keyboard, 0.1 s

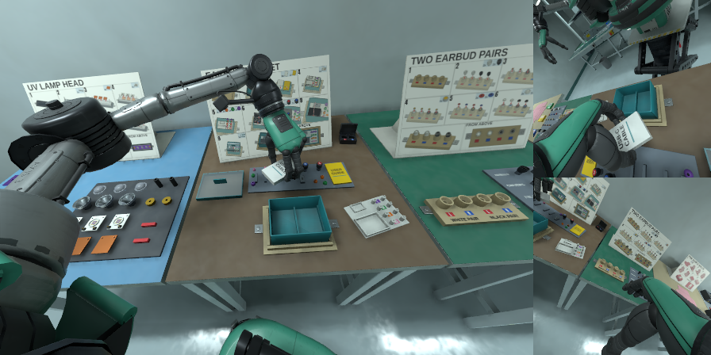R 471 189 -41, 0 100 0, 15 0 99, 96, tips 15 -12 123, 21 106 124, 4 106 125, -13 107 122, -28 104 102. L 16 317 332, -1 100 1, -56 -2 83, 50, tips 15 -13 124, 24 -78 126, 6 -78 125, -10 -43 56, -22 -42 51. Base. Camera 424, -6 72 69, 100 8 0

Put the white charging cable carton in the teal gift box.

L> d1 f1 s7 q4 j1 x15
